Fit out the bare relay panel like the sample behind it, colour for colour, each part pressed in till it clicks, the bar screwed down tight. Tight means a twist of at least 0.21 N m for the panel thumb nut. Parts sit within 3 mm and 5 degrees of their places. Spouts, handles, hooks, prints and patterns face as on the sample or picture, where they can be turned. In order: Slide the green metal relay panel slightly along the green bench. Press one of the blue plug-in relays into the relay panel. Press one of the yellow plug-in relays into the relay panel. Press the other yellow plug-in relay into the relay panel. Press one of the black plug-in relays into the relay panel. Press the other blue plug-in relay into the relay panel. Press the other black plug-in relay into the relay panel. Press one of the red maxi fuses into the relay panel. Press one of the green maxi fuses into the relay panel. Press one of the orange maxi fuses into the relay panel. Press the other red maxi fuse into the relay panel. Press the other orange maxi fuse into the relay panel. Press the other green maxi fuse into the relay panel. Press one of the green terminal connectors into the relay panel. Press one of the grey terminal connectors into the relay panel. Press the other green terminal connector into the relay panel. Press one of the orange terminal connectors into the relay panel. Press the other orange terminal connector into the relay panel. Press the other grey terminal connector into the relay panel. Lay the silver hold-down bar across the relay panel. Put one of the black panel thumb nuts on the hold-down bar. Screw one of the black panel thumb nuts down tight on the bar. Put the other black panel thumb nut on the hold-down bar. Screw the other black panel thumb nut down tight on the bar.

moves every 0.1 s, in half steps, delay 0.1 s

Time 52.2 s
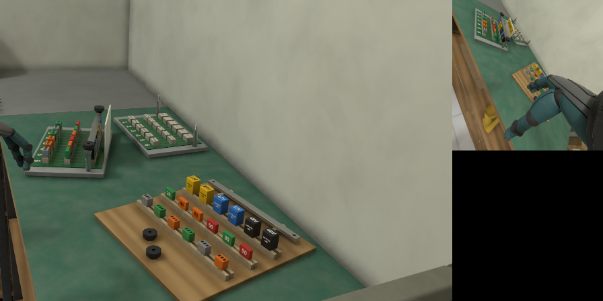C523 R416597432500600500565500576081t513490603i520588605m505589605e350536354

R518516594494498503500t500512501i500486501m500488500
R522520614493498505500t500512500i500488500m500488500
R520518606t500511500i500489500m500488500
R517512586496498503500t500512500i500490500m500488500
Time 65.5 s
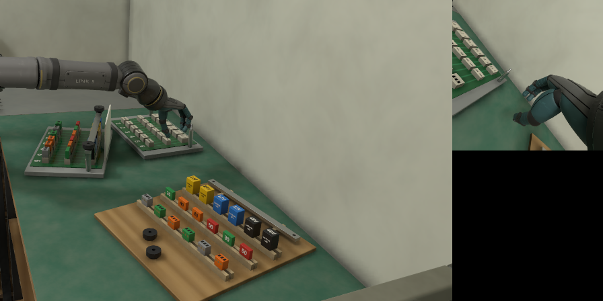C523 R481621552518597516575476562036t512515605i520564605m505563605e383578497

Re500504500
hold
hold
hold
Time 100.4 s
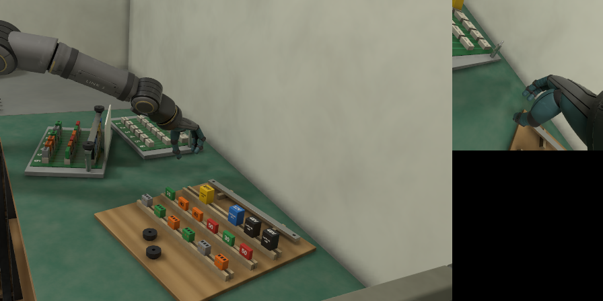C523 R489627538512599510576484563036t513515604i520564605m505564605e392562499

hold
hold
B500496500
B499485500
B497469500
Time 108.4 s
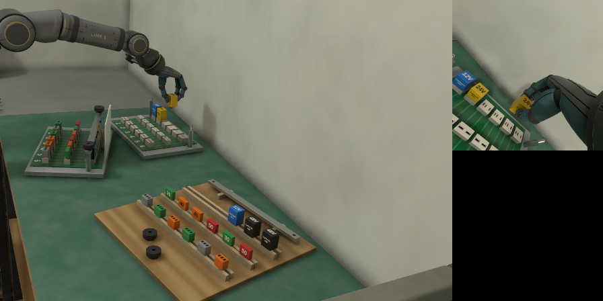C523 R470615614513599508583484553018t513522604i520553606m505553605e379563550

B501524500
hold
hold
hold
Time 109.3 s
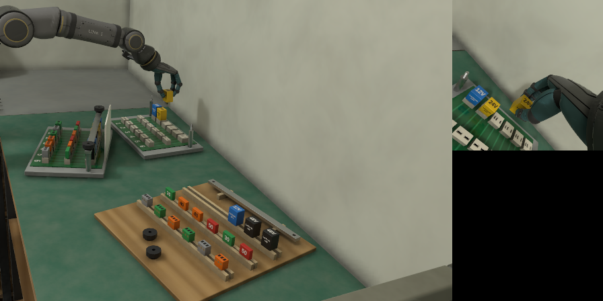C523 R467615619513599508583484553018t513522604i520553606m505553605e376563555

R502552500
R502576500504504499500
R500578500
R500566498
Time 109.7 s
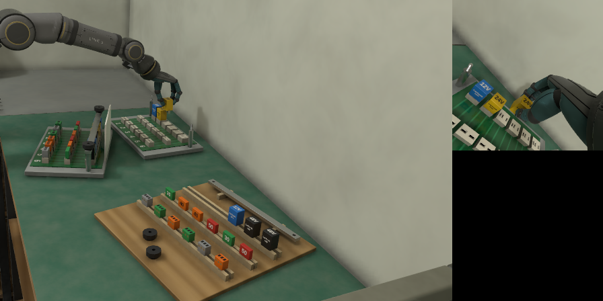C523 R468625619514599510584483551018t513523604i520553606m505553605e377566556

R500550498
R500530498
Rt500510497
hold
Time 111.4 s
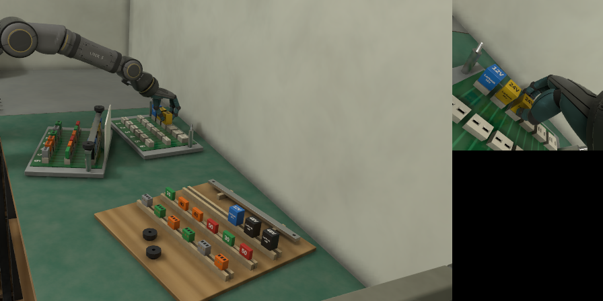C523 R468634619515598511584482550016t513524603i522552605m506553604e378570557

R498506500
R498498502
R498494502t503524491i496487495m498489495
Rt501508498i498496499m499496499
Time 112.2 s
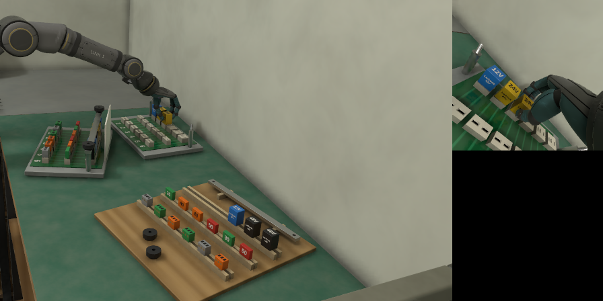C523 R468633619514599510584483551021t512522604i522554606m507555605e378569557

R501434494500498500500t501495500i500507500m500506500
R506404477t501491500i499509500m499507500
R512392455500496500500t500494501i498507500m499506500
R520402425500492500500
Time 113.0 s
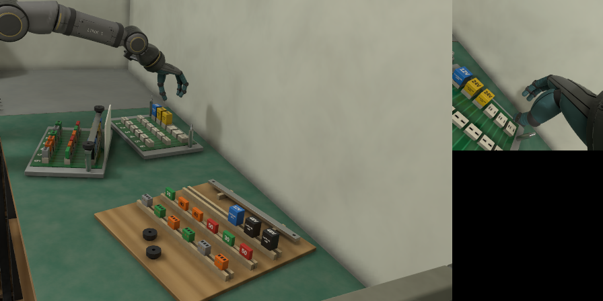C523 R473609598513599510581484556036t513515605i520563606m506563605e379556540

R536488369498490500500
R532516380500490500500
R527546399500490500500
R518574433
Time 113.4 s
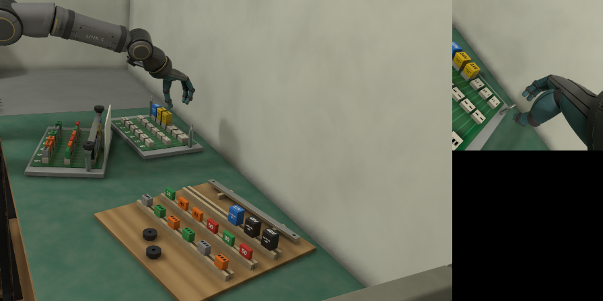C523 R479611577513599510577484561036t513515605i520563606m506563605e382556528

R510582466498496500500
R504562487
R501532496500498500500
hold
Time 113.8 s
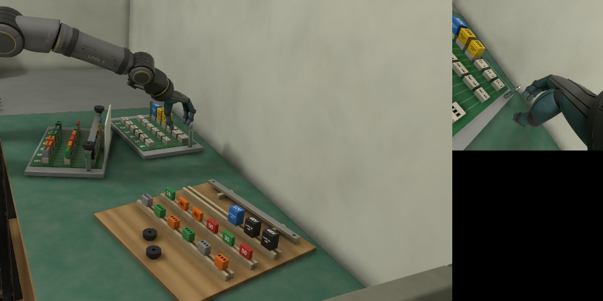C523 R480622572513599510576484563036t513515605i520563606m506563605e385560524

hold
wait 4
R498500502
hold
hold
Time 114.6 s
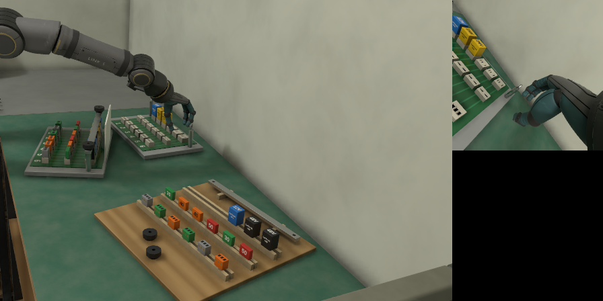C523 R480622573513599510576484563036t513515605i520563606m506563605e385560524

hold
hold
B500498500
B500492500
B499482500
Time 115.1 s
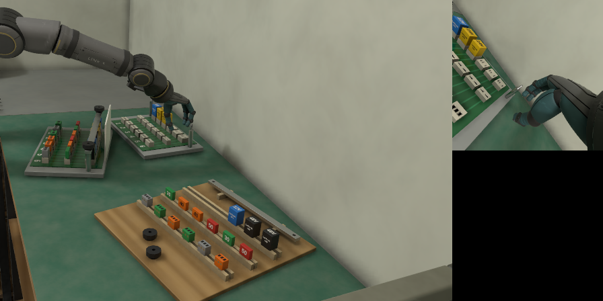C523 R480622573513599510576484563036t513515605i520563606m506563605e385560523

B499472500
B499462500
B499454501
R502500498 B499446501
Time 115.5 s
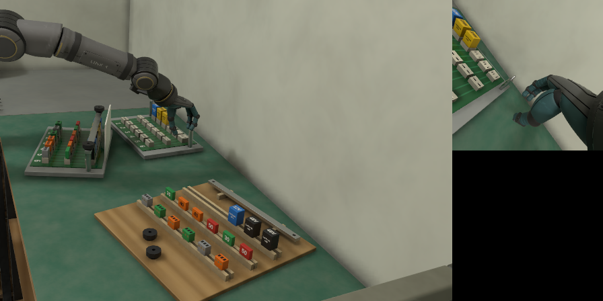C523 R485622562513599510576484563036t513515605i520563606m506563605e391560511

B498440501
B498435500
B498430500
B498427501
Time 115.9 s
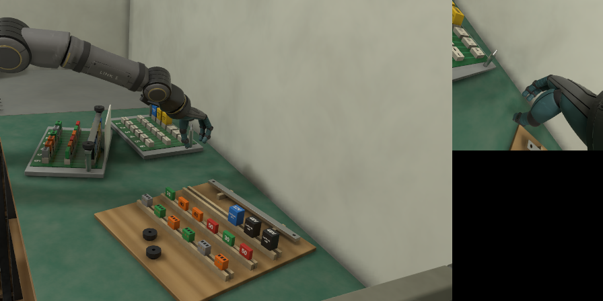C523 R496622540513599510576484563036t513515605i520563606m506563605e402560487

B498425501
B498425501
B498426500
B498429501
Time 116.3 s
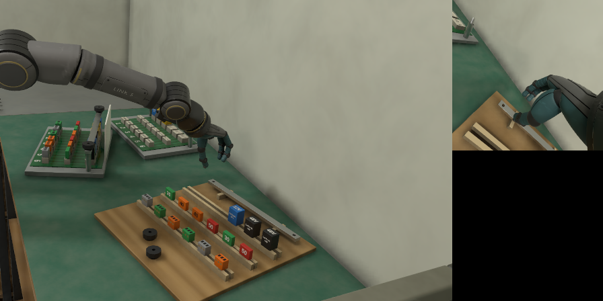C523 R509622513513599510575484564036t513515605i520563606m506563605e416560460

B498433501
B498437501
B498443500
B499450500
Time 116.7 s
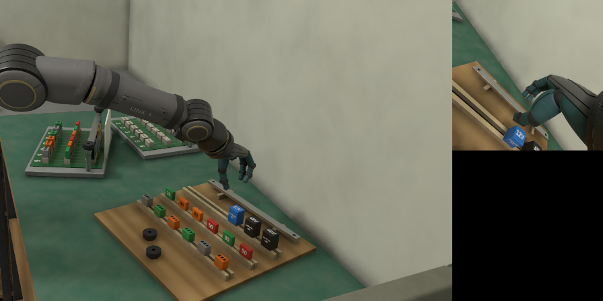C523 R521622489512599510575484564036t513515605i520563606m506563605e427561437

B499459500
B499468500
B499477500
B500487500
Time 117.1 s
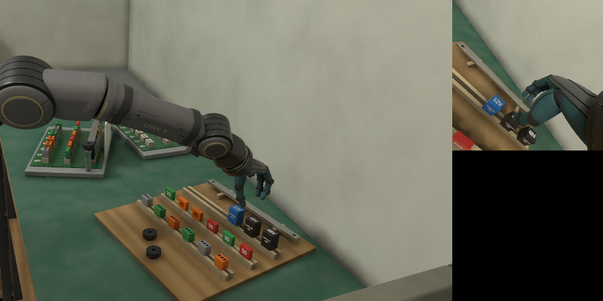C523 R528622474512599511575484564036t513515605i520563606m506563605e433561425

hold
hold
hold
hold
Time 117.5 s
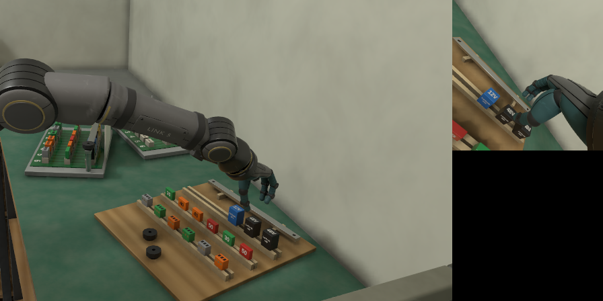C523 R529622473512599510575484564036t513515605i520563606m506563605e434561424

hold
R500520500500502500500
R500540500
R500558500
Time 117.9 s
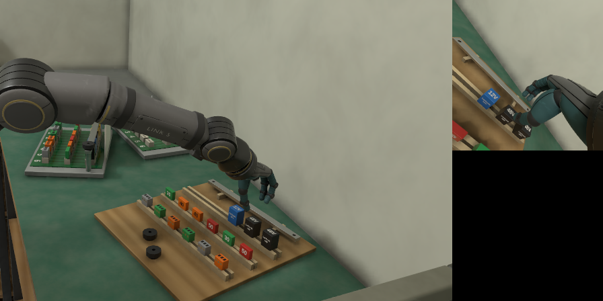C523 R529624473513599510576484563036t513515605i520563606m506563605e434561424

R500560500500502500500
R500552500
R500538500
R500522500
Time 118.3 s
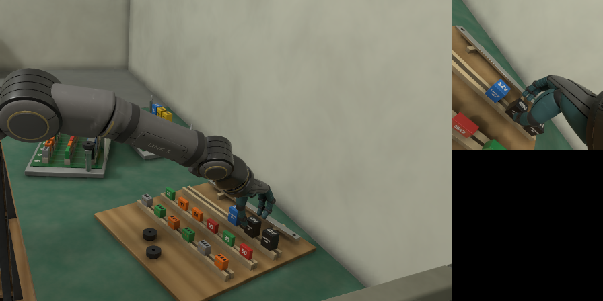C523 R529633473512599510576484563036t513515605i520563606m506563605e436565423

hold
hold
Rt500503500i500496500m500497500
Rt500505500i500494500m500495500
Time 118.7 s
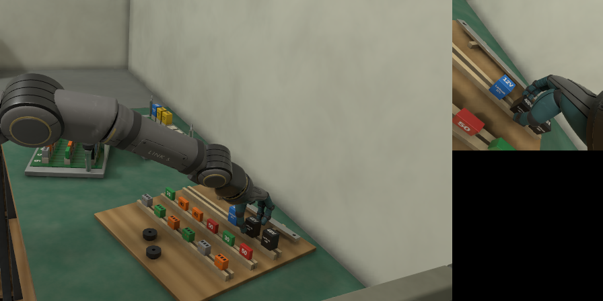C523 R529635473513599510576484563036t513515605i520563606m506563605e436566423

Rt500505500i500493500m500495500
Rt500505500i500493500m500495500
Rt500504500i500493500m500495500
Rt500505500i500493500m500495500
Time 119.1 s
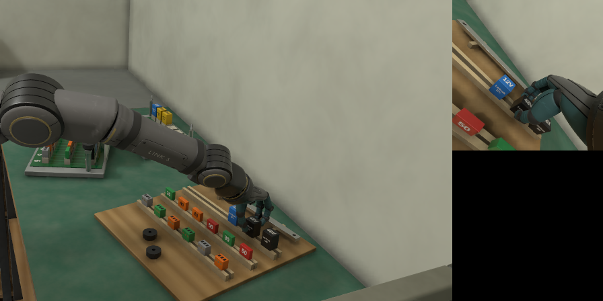C523 R529635473513599510576484563023t513520605i520555606m506557605e436566423

Rt500502500m500495500
Rt500500499i499499499m500495500
Rt500505499i499495498m500499499
Rt501510498i499494498m500498498
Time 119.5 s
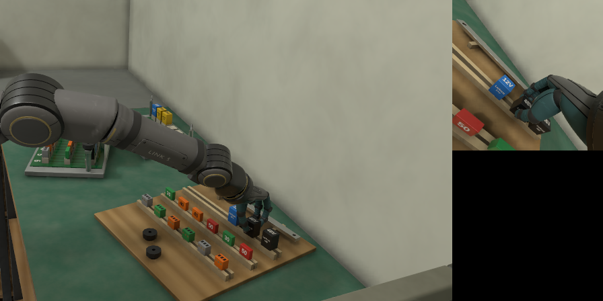C523 R529635473513599510576484563020t513520605i520552606m506553606e436566423

Rt501514497i499492498m499497498
hold
Rm500496499
hold
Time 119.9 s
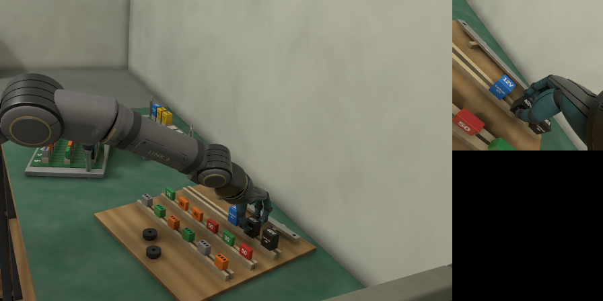C523 R529635473513599510576484563018t512522605i520552606m505553605e436566423

Rm500495498
hold
R500496500
R500472502
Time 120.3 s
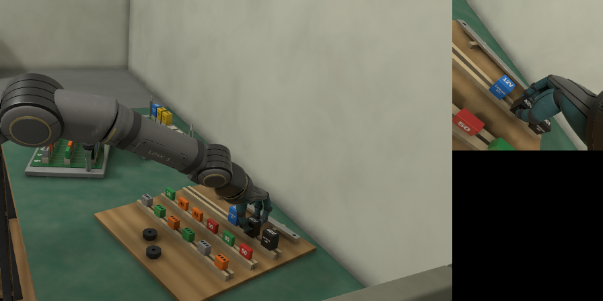C523 R529635473513599510576484563018t512522605i520552606m505553605e436566423

R498444509500502500500
R492418532500504500500
R483412560500506500500
R477424590500508500500
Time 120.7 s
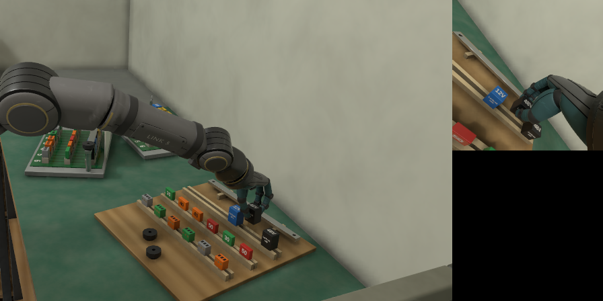C523 R528624477513599510577484561018t512522605i520551606m505553605e433560427

R472444607500508500500
R470460620500510500500
R469470624500510500500
R467474624500510500500
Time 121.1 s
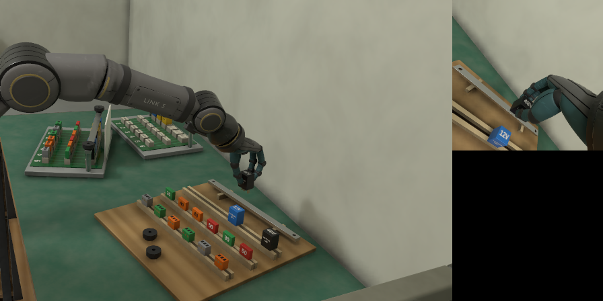C523 R523616497513599509581484557018t512522605i520551606m505553605e429558440

R467480623500510500500
R472488609
R477500590500506500500
R486504556
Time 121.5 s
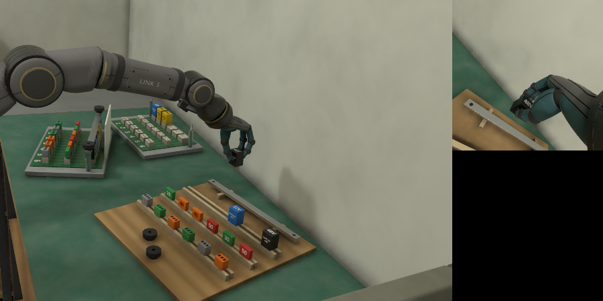C523 R518614516513599508583484553018t512522605i520551606m505553605e426563453

R493502526
hold
hold
hold
B500502500
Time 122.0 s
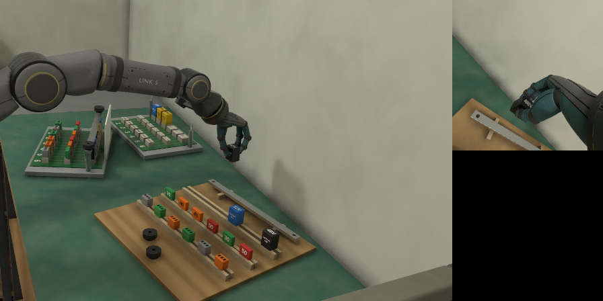C523 R517614519513599508584484552018t512522605i520551606m505553605e425565456

B500509500
B501519500
B501530500
B502540500
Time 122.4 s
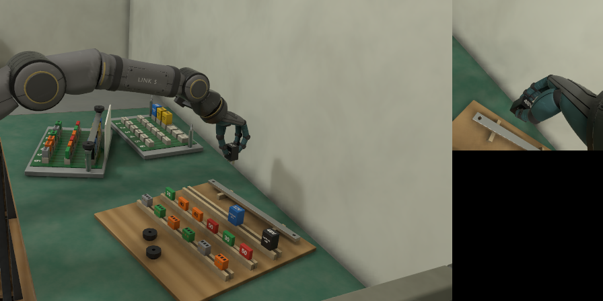C523 R515614523513599509584484552018t512522605i520551606m505553605e423565461

Rt503512497m500496499 B502549500
B502557500
B502563500
B503568500
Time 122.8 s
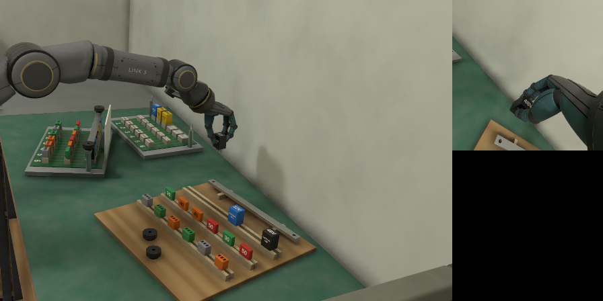C523 R506614542513599508584484552018t513522605i520552606m506553605e413565481

B503571500
B503573499
B502574499
B503573500
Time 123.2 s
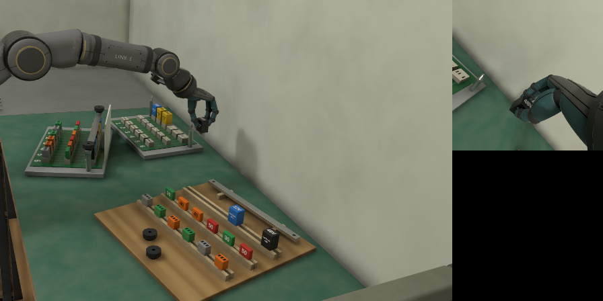C523 R494614568513599508584484552018t513522605i520552606m506553605e401565508

B503570500
B503565500
B502559500
B501552500
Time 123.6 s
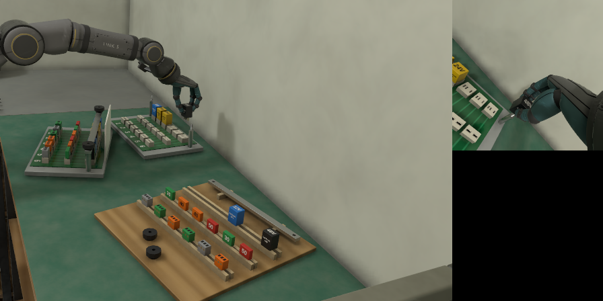C523 R482614593513599508584484552018t513522605i520552606m506553605e389565532

B501544500
B501535500
B501525500
B501514500
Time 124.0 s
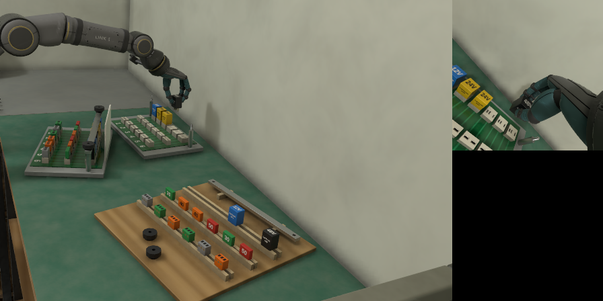C523 R474614608513599508584484552018t513522605i520552606m506553605e382565545

hold
hold
Rt501513497
hold
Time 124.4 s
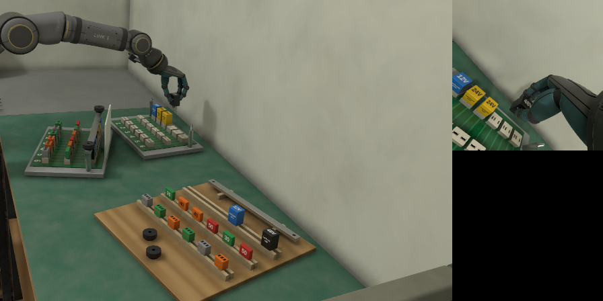C523 R474614610513599508584484552018t513522605i520552606m506553605e382565546

hold
hold
R498524502499502504500
R495552507498504509500
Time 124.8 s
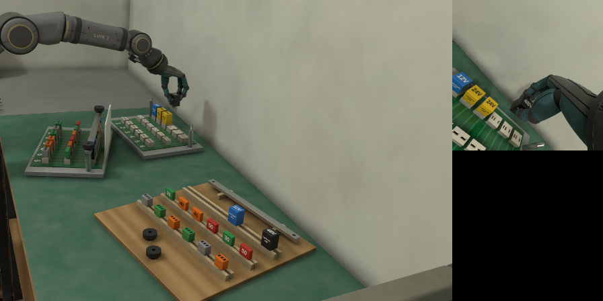C523 R473614610513599508584484552018t513522605i520552606m506553605e382565547

R495576507498504509500
R497580505497504507500
R500566500
R502550498
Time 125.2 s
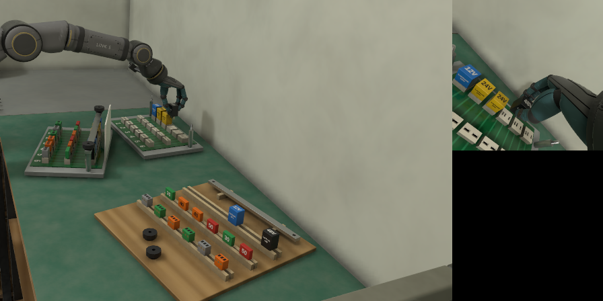C523 R473626611509599506586489551018t513522605i520552606m506553605e384572549

R502528498
R500514498
hold
hold
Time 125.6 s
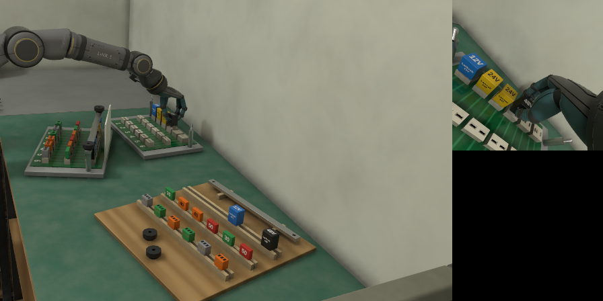C523 R473631611509599506586489550018t512522605i520552606m506553605e384573549

hold
R500510500t503520493i498489496m499492496
R500516500t504530487i497483494m499487494
R500524500t505533485i497482493m499486493
R500530498i496482492
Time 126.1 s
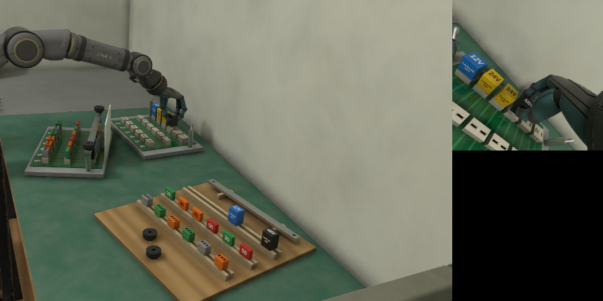C523 R473632612509599506586489550016t513524604i522551606m506553605e384574549

R500534498
R500536498
R500536498
hold
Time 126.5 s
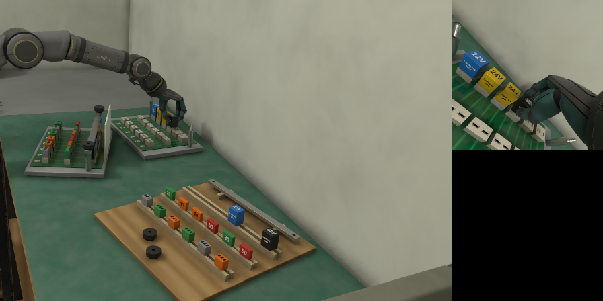C523 R473633612510599507586488550016t513524604i518552606m505552604e384574549

hold
hold
R502538498t505537481i499477490m499483492
R502542498t505538480
R502542500t505538479m498482491
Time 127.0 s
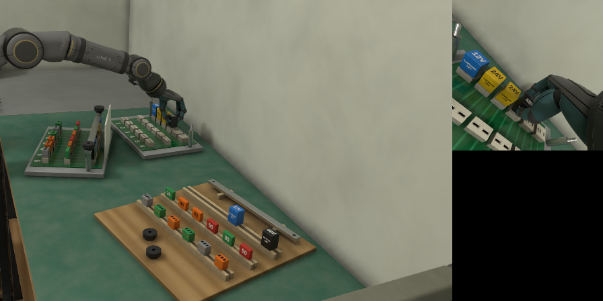C523 R473634611510599507586488550015t512524604i517552606m507552604e384575549

R500540500
R500540500
hold
hold
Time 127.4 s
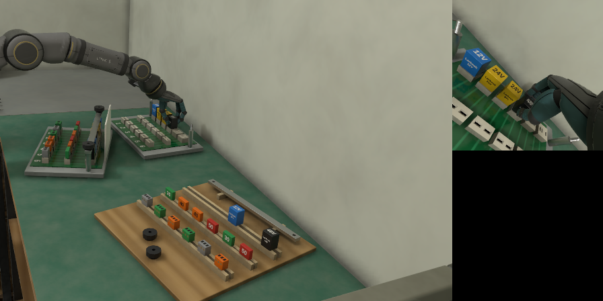C523 R472634612510599507586488550015t511524603i517552605m503552604e384575550

R502522498
R502506498
R502498498
R502494498t505530487i500481492m501486494
Rt501511497i501494498m501495498
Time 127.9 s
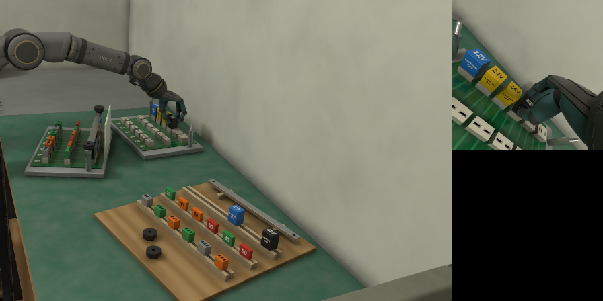C523 R473634612509599506586489550016t511524604i517552606m504552604e384574549

Rt500499500i499500500m499500500
Ri499501500m499501500
R500492498t500499500i499502500m499502500
R499468496t500499499i499502499m500502499
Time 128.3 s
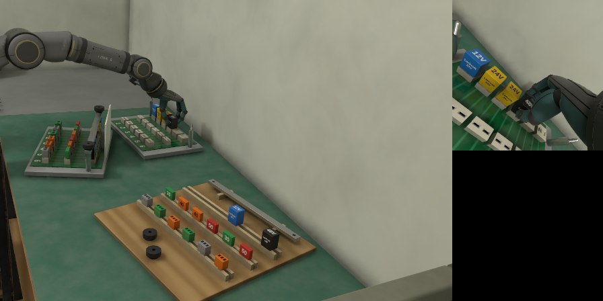C523 R473633612508599506586490550021t511521604i517554606m503554605e384574549

R500440492t500496500i499507500m500506500
R508420468500498500500t501493500i501509500m501509500
R514420436502496500500t501494501i503508500
R522436404502492498500t501497501m502504501
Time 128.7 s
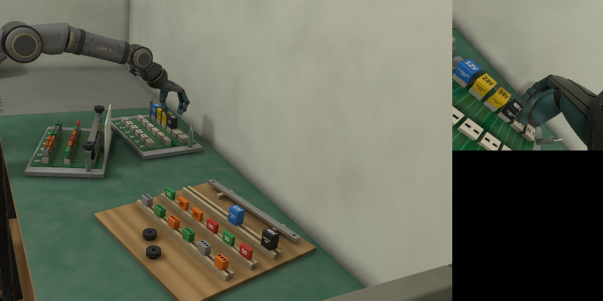C523 R474622607509599506585489551034t512516604i517562606m504563605e384567546

R525456385502490498500
R527476375502488498500i501500500
R528488372502488498500
R528498372502488498500
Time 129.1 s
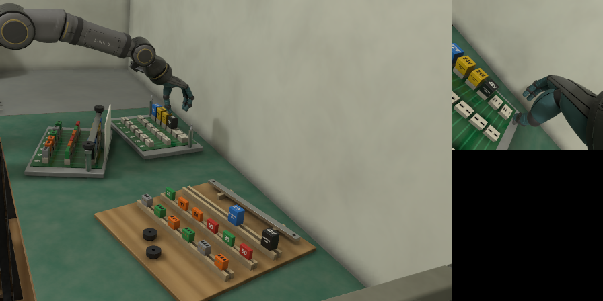C523 R478617587510599508582487556036t512515605i519564605m505564605e385557532

R528510372502488498500
R528522372502490498500
R528532379501490496500
R522546402
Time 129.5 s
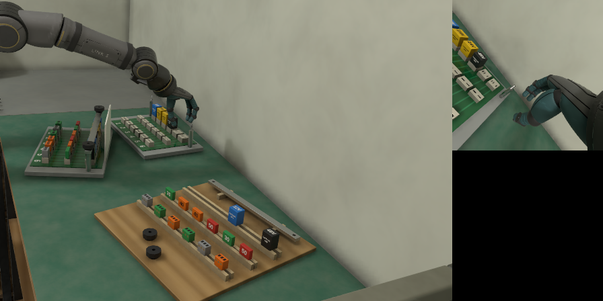C523 R483619566511599510578485561036t512515605i520564605m505564606e388557517

R517552430500494498500
R509542464
hold
hold
